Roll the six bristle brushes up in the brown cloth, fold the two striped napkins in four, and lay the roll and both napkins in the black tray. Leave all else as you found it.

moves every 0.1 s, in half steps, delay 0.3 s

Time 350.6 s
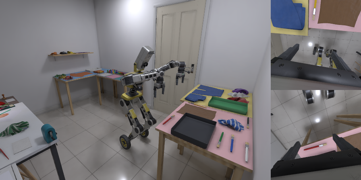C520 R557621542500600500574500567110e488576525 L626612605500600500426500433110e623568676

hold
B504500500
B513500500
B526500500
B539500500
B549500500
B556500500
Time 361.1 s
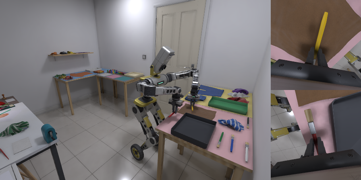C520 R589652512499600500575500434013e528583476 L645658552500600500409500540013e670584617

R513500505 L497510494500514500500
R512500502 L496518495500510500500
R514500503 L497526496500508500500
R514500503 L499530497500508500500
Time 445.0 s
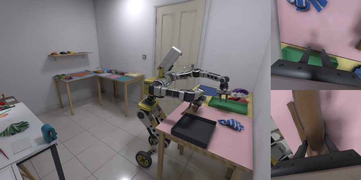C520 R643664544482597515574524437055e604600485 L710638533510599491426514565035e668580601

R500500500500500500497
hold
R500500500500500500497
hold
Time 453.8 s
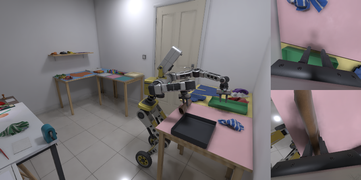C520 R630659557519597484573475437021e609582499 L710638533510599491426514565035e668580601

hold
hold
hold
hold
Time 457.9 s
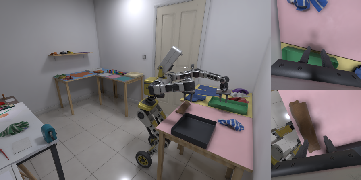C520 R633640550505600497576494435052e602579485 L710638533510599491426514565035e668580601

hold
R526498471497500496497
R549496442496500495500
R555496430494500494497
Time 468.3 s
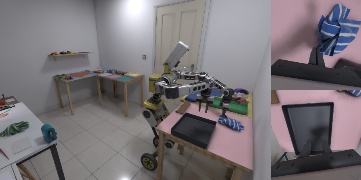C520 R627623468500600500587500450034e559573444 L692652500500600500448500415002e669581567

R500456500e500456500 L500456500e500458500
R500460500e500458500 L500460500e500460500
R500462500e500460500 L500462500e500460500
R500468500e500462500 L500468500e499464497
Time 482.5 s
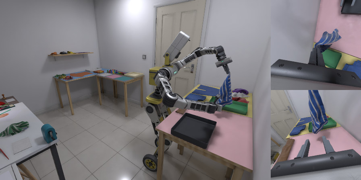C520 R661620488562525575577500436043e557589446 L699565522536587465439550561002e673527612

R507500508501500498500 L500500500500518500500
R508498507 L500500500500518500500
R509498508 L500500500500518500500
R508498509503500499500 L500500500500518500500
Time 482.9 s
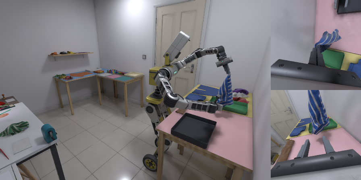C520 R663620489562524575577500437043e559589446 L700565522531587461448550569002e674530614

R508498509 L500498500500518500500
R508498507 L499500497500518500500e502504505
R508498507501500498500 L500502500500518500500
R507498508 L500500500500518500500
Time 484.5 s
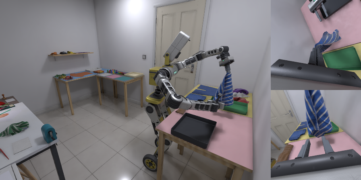C520 R670619496562519576577500437040e566593448 L699565522506587451491550586002e678538616

R508498507 L499500502500518500500
R508498507503500499500 L499500502500516500500
R504498505 L500498500500510500500
R501500503 L498500499
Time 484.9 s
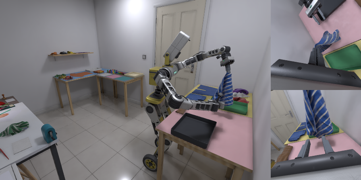C520 R672618498562518576577500437040e568593449 L699565522499587450503550587002e679540615

hold
hold
L502500501
hold
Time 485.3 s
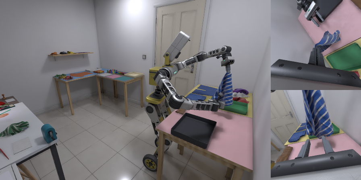C520 R673618499562517576577500437040e568594449 L699565522496587450507550586002e679540614

hold
hold
hold
hold
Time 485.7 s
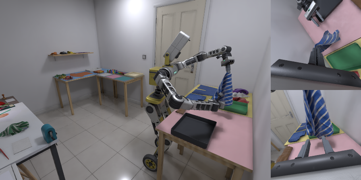C520 R673618499562517576577500437040e568594449 L699565522496587450507550586002e679540614

hold
hold
hold
hold
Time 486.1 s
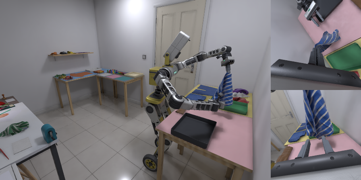C520 R673618499562517576577500437040e568594449 L699565522496587450507550586002e679540614

hold
hold
hold
hold
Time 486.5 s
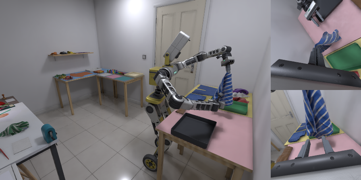C520 R673618499562517576577500437040e568594449 L699565522496587450507550586002e679540614

hold
hold
hold
hold
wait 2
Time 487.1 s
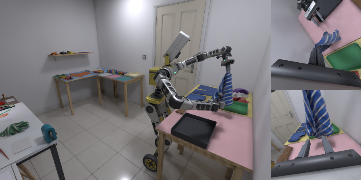C520 R673618499562517576577500437040e568594449 L699565522496587450507550586002e679540614

hold
hold
hold
hold
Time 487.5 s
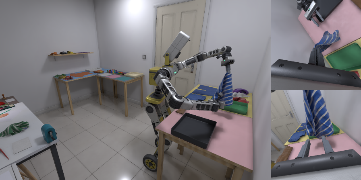C520 R673618499562517576577500437040e568594449 L699565522496587450507550586002e679540614

hold
hold
R511502518500500500497
R522504538
R524504543500502500497
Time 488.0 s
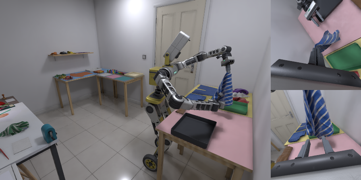C520 R673618499562517576577500437040e568594449 L699565522496587450507550586002e679540614

R522504538
R520504534500500500497
R520504530
R519504524
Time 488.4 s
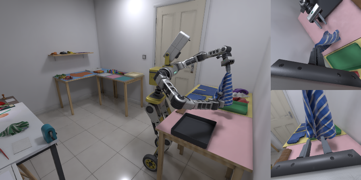C520 R678619507563517576577500436034e574596451 L699565522496587450507550586002e679540614

R518504521
R516504520
R514504520
R513504514
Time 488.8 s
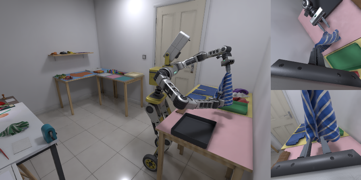C520 R682620513563517576577500436031e579597454 L699565522496587450507550586002e679540614

R510504510
R506504506
R501502503
hold
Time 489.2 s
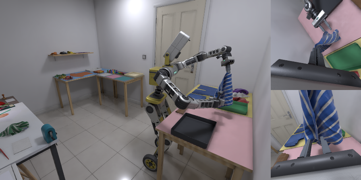C520 R685621516563517576577500436031e582598456 L699565522496587450507550586002e679540614

hold
hold
hold
hold
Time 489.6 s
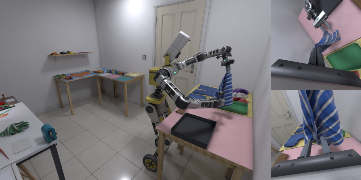C520 R685621517563517576577500436031e582598456 L699565522496587450507550586002e679540614

R500500500500500500497
hold
R500500500500500500497
hold
R500500500500500500497
hold
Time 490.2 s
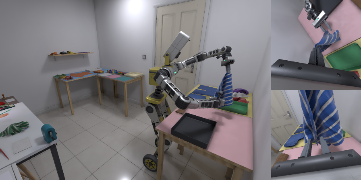C520 R685621517563517576577500436025e582598456 L699565522496587450507550586002e679540614

R500500500500500500497
hold
R500500500500500500497
hold
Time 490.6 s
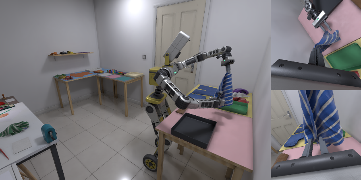C520 R685621517563517576577500436019e582598456 L699565522496587450507550586002e679540614

R500500500500500500497
hold
R500500500500500500497
hold
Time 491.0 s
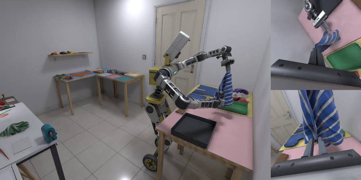C520 R685621517563517576577500436013e582598456 L699565522496587450507550586002e679540614

R500500500500500500497
hold
R500500500500500500497
hold
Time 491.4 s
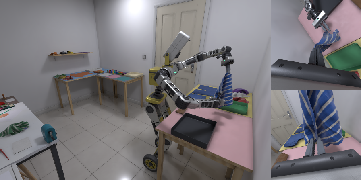C520 R685621517563517576577500436004e582598456 L699565522496587450507550586002e679540614

hold
hold
hold
R500500500500500500507
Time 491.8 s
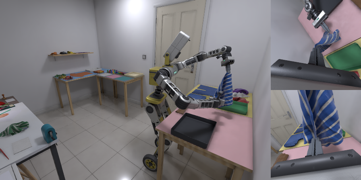C520 R685621517563517576577500436002e582598456 L699565522496587450507550586002e679540614

hold
R497494496495500502500e501476489 L503500504499498502500
R492484491487502507500 L507498508500494504500
R488476484481504510500 L508496514499490506500
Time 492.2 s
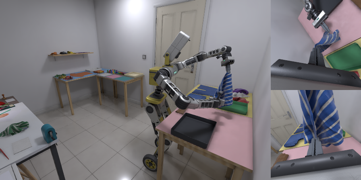C520 R685621517563517576577500436002e582598456 L699565522496587450507550586002e679540614

R486476483480504512500 L507496516501488507500
R486476483481504510500 L507498516501488507500
R488476484481504510500 L510500515501488507500
R488476484481504510500 L508500514501488507500e497494514
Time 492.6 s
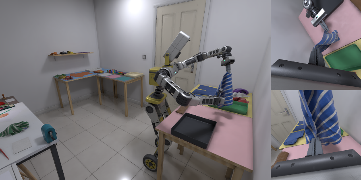C520 R683617514563528572576497435002e582584451 L701565524496586450500550586002e679541616

R489476487481502510500 L506500515501488507500
R488478489480502512500 L506498515501488507500
R488478489480504512500 L507502516501486507500
R488476489481504510500 L506502515501486507500
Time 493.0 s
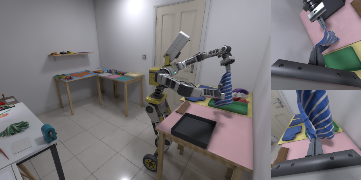C520 R680612511563543565574493433002e582567449 L702564528496586450489550586002e679540619

R485476489481504510500 L503502515501488507500
R485476489480504512500 L503504515501488507500
R487476490480504512500 L502506517499488506500
R488476493481504510500 L502506517499488506500
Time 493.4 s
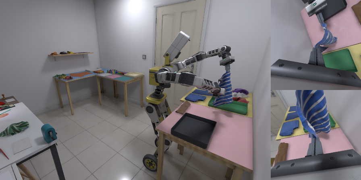C520 R678607508560557556573489432002e582549451 L703565531496586450478548585002e679540622

R489476491479502509500 L503506515501488507500
R488478493480502512500 L501506514501488507500
R488478493481504510500 L501508514501488507500
R486478492481504510500 L501508514501486507500
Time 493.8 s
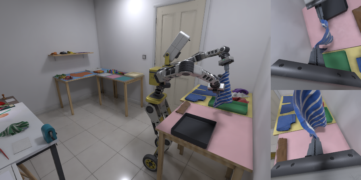C520 R675602506557569544572484432002e582534458 L704566535497586449468548582002e679541626

R487478490481504510500e496458535 L499510513501486507500
R489478491481504510500e498468529 L499512513501488507500
R490478494478504511500e499474522 L499514513501488507500
R490478494479504509500e500480521 L499516513501488507500
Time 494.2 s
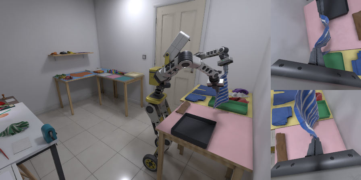C520 R672597504552579532572480433002e581522466 L704568538497586449457545578002e678543629

R491480495481504510500e501484519 L499516513500488509500
R491480495481504510500e505486516 L498516512500488509500
R491482495481504510500e507488516 L498516512501488507500
R493482496481504510500e509488521 L499520511501488507500
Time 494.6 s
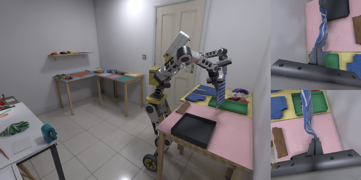C520 R669592503547587517571475434002e581518470 L704571541497586449448542574002e678544633

R493480496481504510500 L499522511501488507500
R493482496480504512500 L499522511501488507500
R492484498480504512500 L497522510501486507500e495502518
R494484499481504510500e513492521 L497524510501486507500
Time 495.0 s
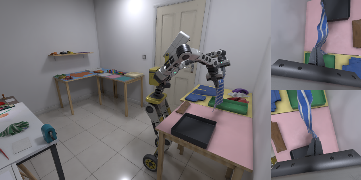C520 R667588502540592502571471436002e582515475 L704575543497586448439539569002e677546636

R495484497481504510500e514498515 L497526510501488507500
R496488495484502507500 L498522508499492506500
R498494499 L500510504
L500502500500498500500
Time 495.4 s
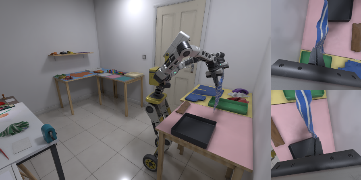C520 R666584501532594487572467439002e585512481 L703580546497586448430535562002e677548639

hold
hold
hold
hold
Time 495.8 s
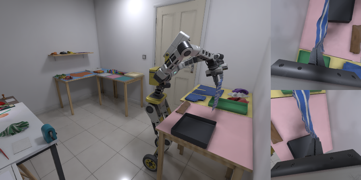C520 R665583501530594482572466440002e586511482 L703582546497585448428534560002e677548640

hold
hold
hold
hold
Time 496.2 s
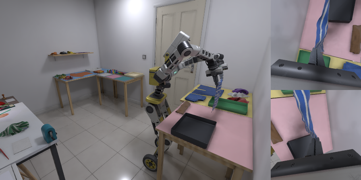C520 R665583501530594482572466440002e586511482 L703582546497585448428534560002e677548640

R494512503499500502500 L494510506501500498500
R487524507498502503500 L491522511504498497500
R487528507496502503500 L492528514
R490526506496502503500 L494528510503498499500
R493526505496502503500 L495526509504498497500
R495526502496502503500 L497526505504498497500
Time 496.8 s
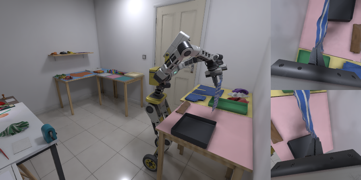C520 R664586502528594481572466440002e586511483 L702585548499586449428534560002e676550642

R497524501 L498526503504500497500
R500526500 L500526500504500497500
R500526500 L501524498
R501524498 L501524498501498498500
